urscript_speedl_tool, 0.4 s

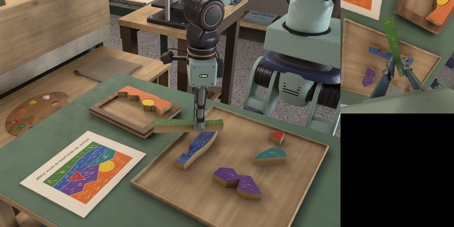R 72 516 736, 1 100 0, -3 0 100, 17. Base. Camera 601, 0 56 83, 100 0 0

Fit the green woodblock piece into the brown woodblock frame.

speedl(in_tool([0.203, 0.108, 0.001, 0.00, -0.01, 0.70]), a=5)
rq_move(255)
set_base([0.000, 0.000, 0.000])
